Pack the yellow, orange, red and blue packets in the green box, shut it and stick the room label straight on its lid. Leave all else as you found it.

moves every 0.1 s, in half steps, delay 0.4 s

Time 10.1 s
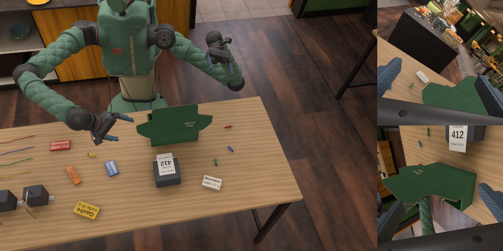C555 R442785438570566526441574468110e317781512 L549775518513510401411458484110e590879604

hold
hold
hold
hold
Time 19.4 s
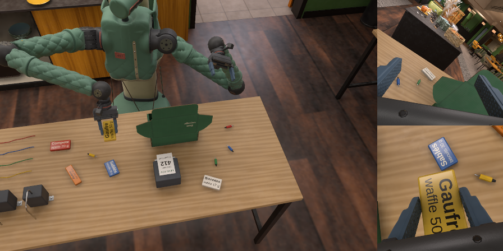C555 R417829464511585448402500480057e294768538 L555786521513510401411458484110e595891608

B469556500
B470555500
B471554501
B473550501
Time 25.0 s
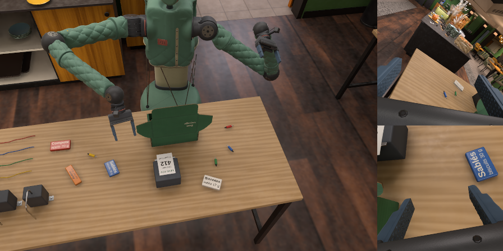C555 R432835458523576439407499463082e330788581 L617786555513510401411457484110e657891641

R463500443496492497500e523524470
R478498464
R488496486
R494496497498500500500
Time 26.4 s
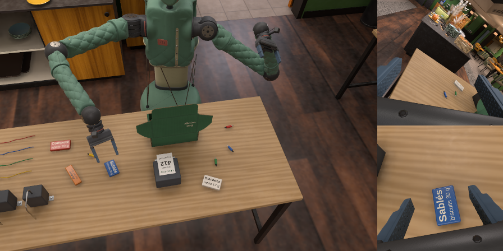C555 R416838432533572439412500453082e332800574 L617786554513510401411457484110e657891641

R503540494e515520484
R500530498e515516484
R500514500e512510488
R498506502
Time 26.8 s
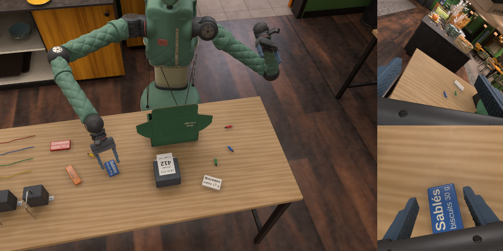C555 R418851429533572439412500453067e335805571 L617786554513510401411457484110e657891641

hold
R497498504500500500482
hold
hold
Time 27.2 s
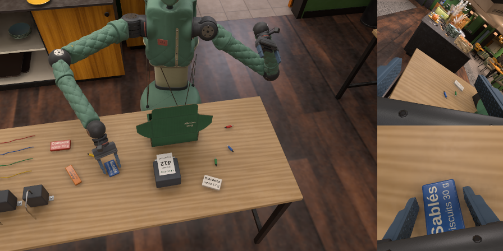C555 R419859427533572439412500453067e335808570 L617786554513510401411457484110e657891641

hold
hold
hold
R499482504500500500497
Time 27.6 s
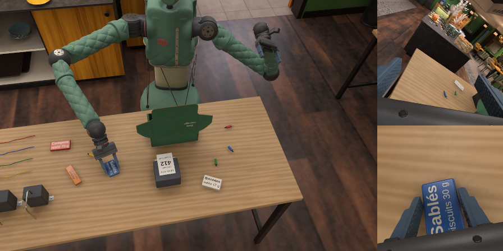C555 R419859427533572439412500453051e335808570 L617786554513510401411457484110e657891641

R503464509
R508438524500502500500
R513424541
R523426565500504500500
R533438583e483460526
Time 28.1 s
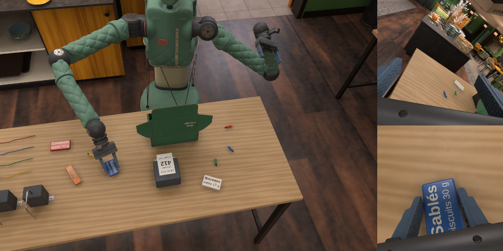C555 R419857428533572439412500453051e335807570 L617786554513510401411457484110e657891641

R539454592502504502500
R542464596502504502500
R549472596504506503500
R554472590504506503500e505468509
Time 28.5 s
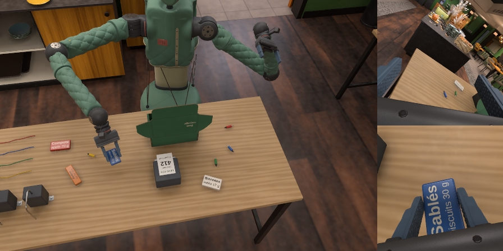C555 R423843438531572438411500455050e332800574 L617786555513510401411457484110e657891641

R567472584505506505500e521460495
R576472578507508505500e533458485
R584474567509508506500e549458472
R588478558511508506500e561460464
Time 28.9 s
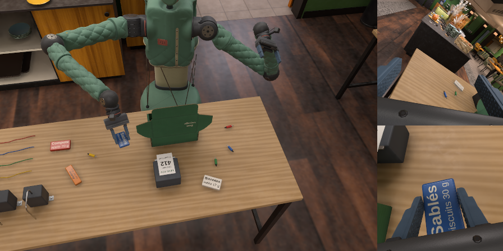C555 R433835458528573438409499458050e328792581 L617786554513510401411457484110e657891641

R595482551510510504500e572460458
R597488547510510504500e577464454
R600494543508510501500e581468453
R603498540508510499500e585474452
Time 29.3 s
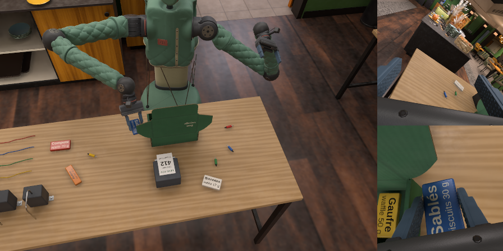C555 R449830473521578440407497463050e333783580 L618786554513510401411457484110e657891641

R601504538506510499500e587480454
R599504535506510499500e591482457
R599504535507510497500e593484457
R592502534507510497500e588488462
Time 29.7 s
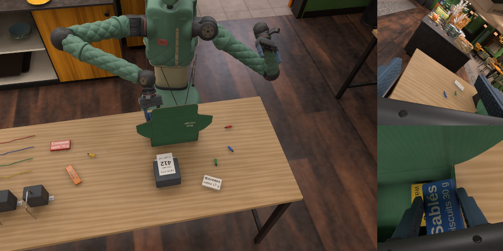C555 R470829483515582444405497470050e348774572 L617786554513510401411457484110e657891641

R567502526
R542500517502504498500
R517498509
hold
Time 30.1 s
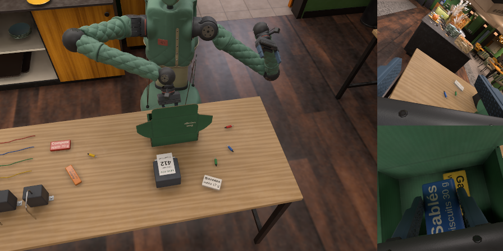C555 R492830490512584447403499478050e366769564 L618786554513510401411457484110e657891641

hold
hold
R500510498
R501526492
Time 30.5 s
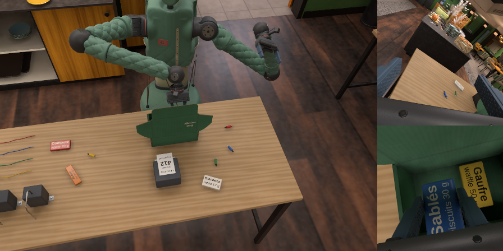C555 R500831493511585448402500480050e375767561 L617786554513510401411457484110e657890641

R501550482498500502500
R502568476e523536473
R502574474e523540471
R502568476e521542473
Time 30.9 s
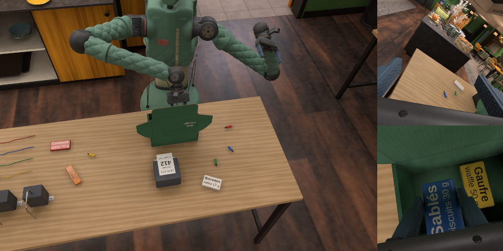C555 R500833492511585449402501480050e375768561 L618786555513510401411457484110e657891641

R501554482e520538477
R502544488e517532481
R502530490
R499522494500500500514
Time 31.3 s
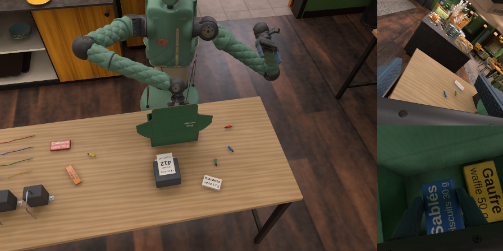C555 R501847487510585448402499480050e378774557 L618786554513510401411457484110e657891641

R498512498
hold
hold
hold
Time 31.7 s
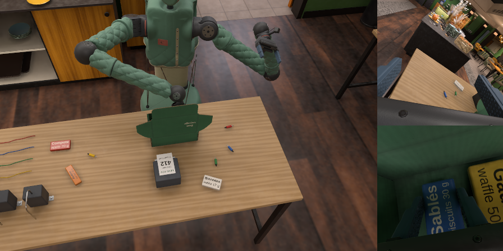C555 R502857484510585448402500480050e380779553 L617786554513510401411457484110e657891641

hold
R497482504
R495464507500502500500
R490434512
R483412515498504500500e491464519
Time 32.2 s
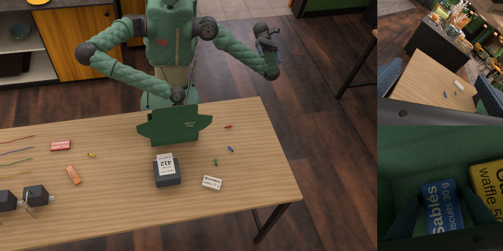C555 R502858483510585448402499480064e380780553 L617786554513510401411457484110e657891641

R467400515498508500500e483456526
R451400512498514500500e477458530
R429420502498520500500e466468531
R406442494496528499500e458478531
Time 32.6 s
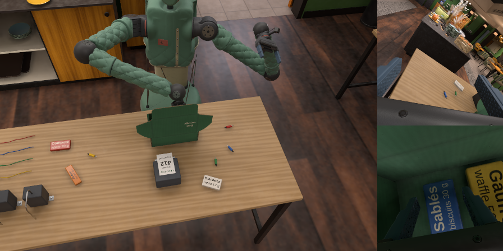C555 R501851484509585448402499481064e379777555 L617786554513510401411457484110e657891641

R393472486496532499500e453492526
R385490482496534499500e454500523
R384502480496534501500e458506519
R386504481496534501504e460508520
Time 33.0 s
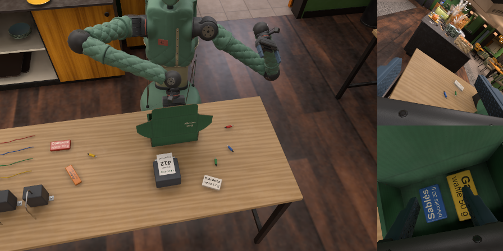C555 R491832486505584446400499491064e372767562 L617786555513510401411457484110e657891641

R385504482496534501500e462510518
R383504482496536501500e462510518
R383506482496534501500e467512515
R381506482495534503506e469512515
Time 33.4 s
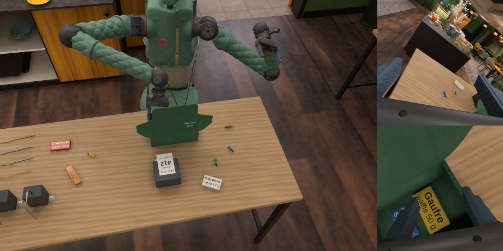C555 R468829482492582444401500515064e360766569 L617786554513510401411457484110e657891641

R383504482495534503500e473512514
R385504482495536503500e474514512
R387504485495534503500e476514510
R383504484497534504507e478514508
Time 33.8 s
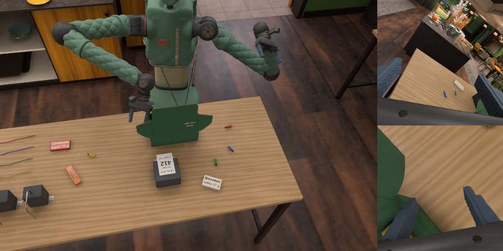C555 R444830478477580445408500539068e350767575 L617786554513510401411457484110e657891641

R383504484497536504500e481516507
R383504484495536503504e483516505
R387506485495534503500e487516502
R385504484497534504500e487516502
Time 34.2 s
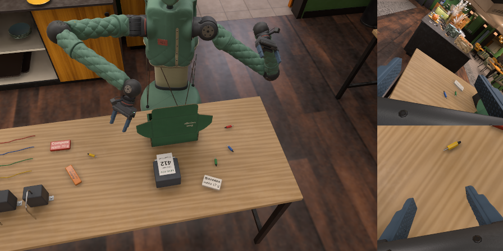C555 R419832473462578450421500561074e342769579 L617786554513510401411457484110e657891641

R387504487499534504500e492518497
R389504487497534504500e495518495
R387506487497534506500e497518493
R387504487497534506500e500518490
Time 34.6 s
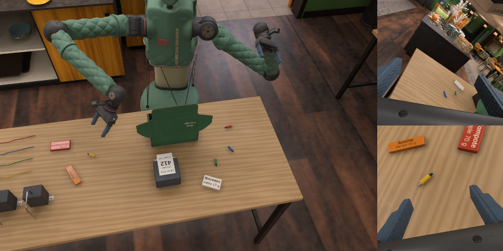C555 R395834469449576460439501579085e337772582 L617786554513510401411457484110e657891641

R393504488497532504500e502518486
R398504489499530504500
R428502492499522504500
R452502496499516504500
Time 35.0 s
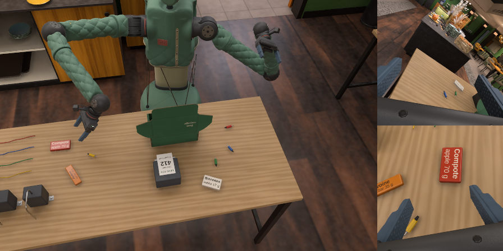C555 R371835465438574474461500592085e334775584 L617786554513510401411457484110e657891641

R480498501
R494496501
hold
hold
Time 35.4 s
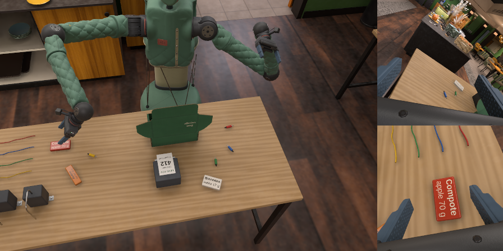C555 R351837463432572487481500598085e333778583 L617786554513510401411457484110e657891641

hold
hold
R498498502
R498500502
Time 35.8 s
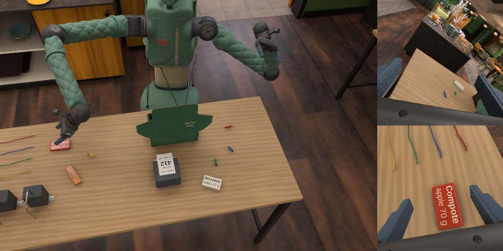C555 R348837462431572489484500599085e333778582 L617786554513510401411457484110e657891641

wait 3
R494510501500500500496
R489528502500500498485
R482554501
R475568502
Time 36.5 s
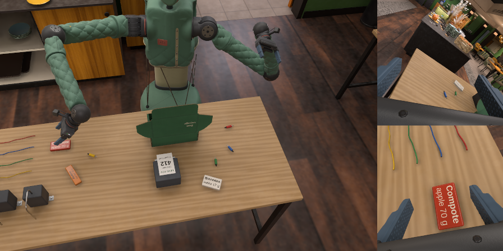C555 R348837462431572489484500599085e333778582 L617786554513510401411457484110e657891641

R477568502
R486558502e492550485
R492542501e494548485
R493534503
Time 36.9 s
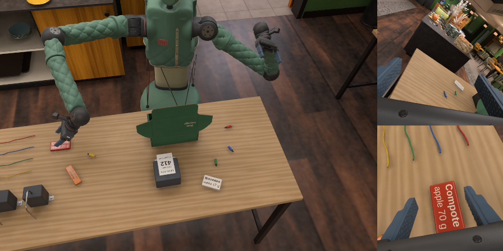C555 R346845462431572489484500599070e332781582 L617786554513510401411457484110e657891641

R498516502
hold
hold
R498496502500500500482
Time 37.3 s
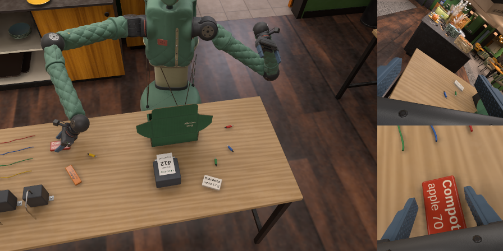C555 R343857461432572489484500599070e329790581 L617786554513510401411457484110e657891641

R498498502
hold
hold
hold
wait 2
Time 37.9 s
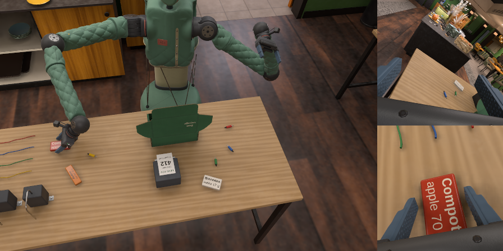C555 R343858462431572489484500599070e329791580 L617786554513510401411457484110e657891641

hold
R499482504
R505466505500498500500
R523442508500492498500
R542428513500484498500
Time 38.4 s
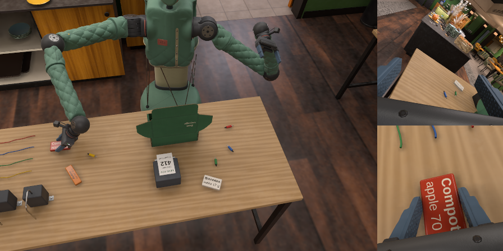C555 R343858462432572489484500599055e329791580 L617786554513510401411457484110e657891641

R569434522500476498500e504468511
R589450527500470498500e505472509
R602468530500466498500e505480505
R603480528502464498500e506486501
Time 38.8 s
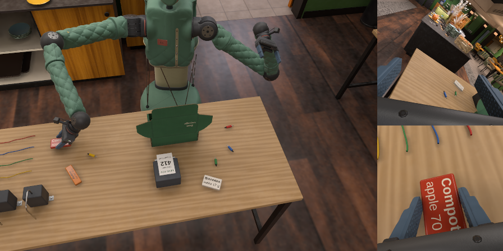C555 R346850462433573486480500598055e328789582 L617786554513510401411457484110e657891641

R607482528503462496500e509488495
R609480527503462496500e511488494
R609478527503464496500e516486491
R605476524505464497500e520486487
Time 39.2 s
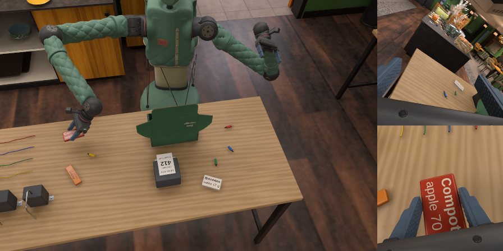C555 R366841468438573472459500591055e327782586 L618786555513510401411457484110e657891641

R608472522505462495500e523484486
R608474520505462495500
R608472518505462497500
R610472519507462497500e533486475
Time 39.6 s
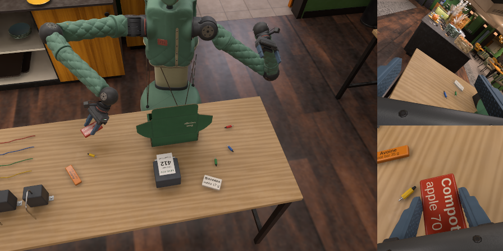C555 R389837474449575458435499576055e329778587 L617786554513510401411457484110e657891641

R608476518507462497500e535486475
R608480520505462497500e535490473
R608484518505464497500e538494470
R611490517505464495500e543496465
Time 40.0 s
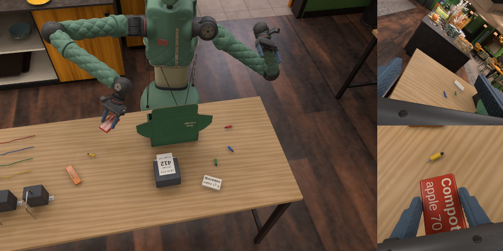C555 R412832478464578449417498555055e333775585 L617786554513510401411457484110e657891641

R615498518505462495500e545500463
R614502519505462497500
R610502519505464497500
R612502519505462497500e552508458
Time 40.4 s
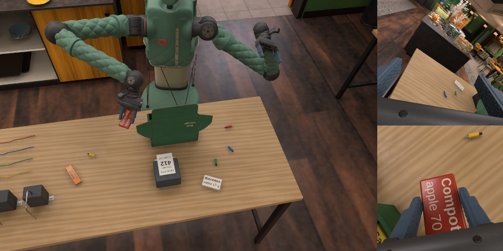C555 R436828481480581444405498531055e339771580 L617786554513510401411457484110e657891641

R606504518505464497500e554508458
R597502516504468499500e551512460
R571500512504476499500e542510469
R545500508502484498500
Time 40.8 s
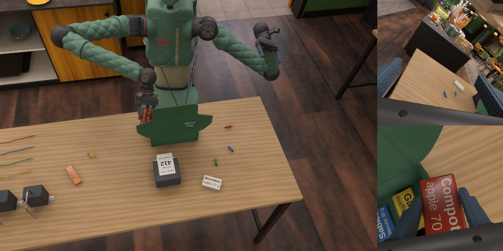C555 R461829485497583444400499504055e348771574 L618786554513510401411457484110e657891641

R517496505
hold
hold
hold
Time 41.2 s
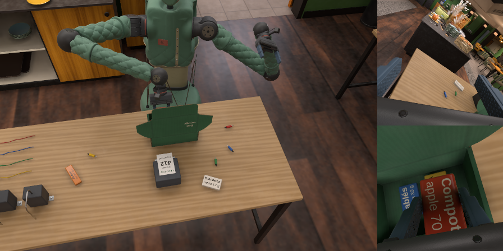C555 R479830488509585448402500483055e358772567 L618786554513510401411457484110e657891641

R498508498
R499522494
R500544486
R503558480
R504566476e519536473
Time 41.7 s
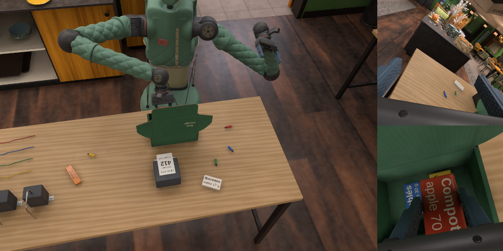C555 R481830488510585448402500481055e359772566 L617786554513510401411457484110e657891641

R504562478e519534475
R501552482e516532478
R500538486e513528482
R500528490e513524484
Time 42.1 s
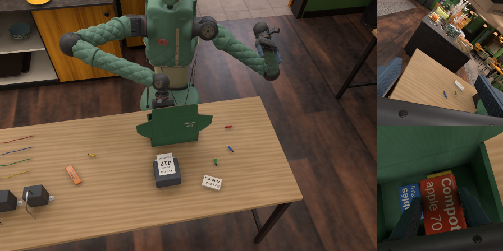C555 R482839485510585448402500481055e360777563 L617786554513510401411457484110e657891641

R501520494500498500512e510518488
R500510498
hold
R498498502
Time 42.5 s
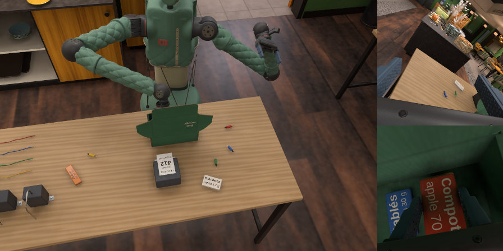C555 R482851481510585448402500481055e362782560 L617786554513510401411457484110e657891641

hold
hold
hold
R497482504 L491500490500504500500
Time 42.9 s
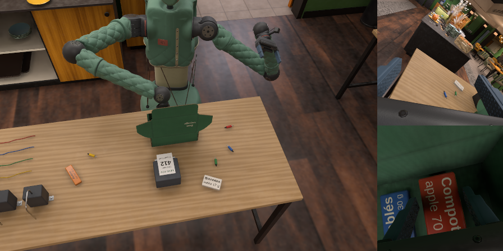C555 R483854480511585448402500480067e363783559 L617786554513510401411457484110e657891641

R495464507 L482504475500510498500
R488434510 L466510452503518496500
R478414510498498500500e486470520 L453514431505526495500
R461404503496496499500e473470528 L448514422510530491500
R442408496496494499500e458480533 L445512420514532490500
R420436482496492497500e446502533 L447506428516532489500
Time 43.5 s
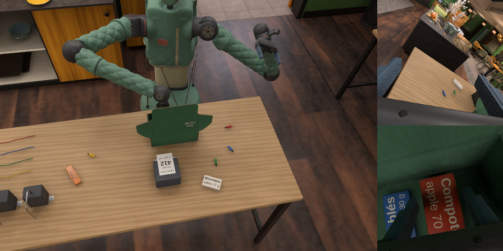C555 R482851480511585448402500480067e362782560 L616787552510510401410458486110e657891640

R406464468494490497500e438522532 L450504435516532487500
R399492461492490499500e436536528 L455500444519530485500
R400508457492488499500e439544526 L460494451519528485500
R404518457494488497500e445546523 L464490459519526483500
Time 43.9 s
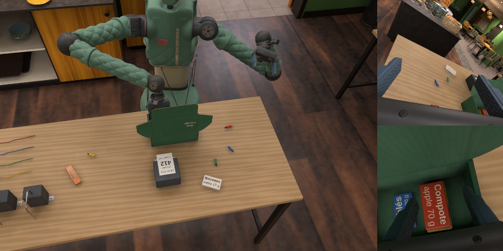C555 R475833480512584447403500478067e355776567 L606790535491517402407463502110e659885637

R404518457494490497500e452546522 L470490464519524483500e499438447
R402514455494488499500e456544521 L471486469521524481500e483458424
R403514453494488499500e460544518 L472486473522524479500e473468410
R403508451494486499500e467544515 L471482477520524479500
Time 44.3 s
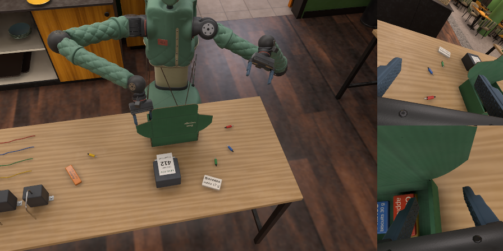C555 R455830472518581444405500470067e340781574 L597791522473532409406471518110e664870633

R401506449496486499500e474540512 L475480480520524479500
R405500449496486499500e483534505 L476480484520522479500
R407498448496486499500 L480480486520522479500
R406498445496486499500 L480478488520522477500
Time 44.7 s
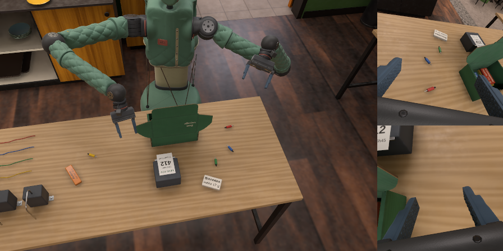C555 R435834462524579443408500462067e329790580 L591790515463550421407480531110e662858620

R404500443496488499500 L480478488520522477500e468444438
R404502443496490497500 L480478488518522477500e477434454
R410502444494492497500e509534481 L484476489518522479500e480432464
R408502444494492497500e514532476 L486476489518524479500e474432463
